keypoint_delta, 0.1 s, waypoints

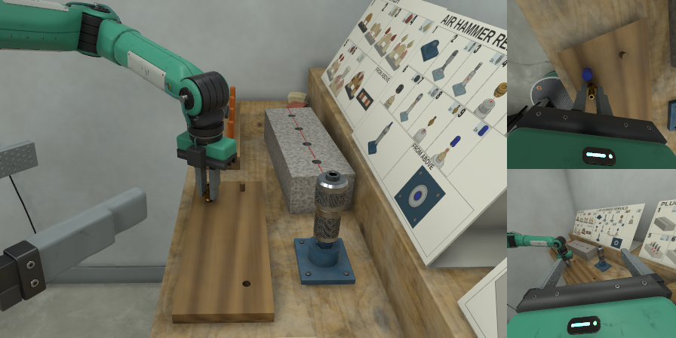R -126 146 245, 56 7 83, 83 0 -56, 110. L -87 454 729, 0 100 0, 88 0 -47, 18. Base. Camera 498, 1 48 88, 100 -1 0

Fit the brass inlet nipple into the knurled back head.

R500500500500500499500500499 L530436477486499511515499489 B501500500
